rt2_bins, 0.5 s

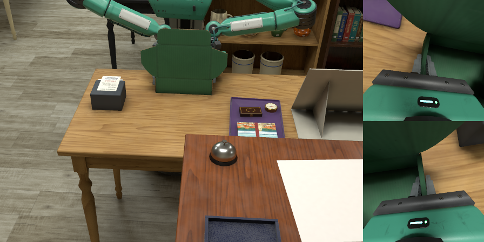R 533 -26 24, 53 -4 -85, 10 -99 10, 14. L 505 202 41, 48 5 -88, 10 -99 0, 13. Base. Camera 2074 332 954, -80 -13 -58, -16 99 0

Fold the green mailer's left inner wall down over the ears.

0 128 128 128 128 128 128 230 131 130 124 151 113 126 227 128 128 128
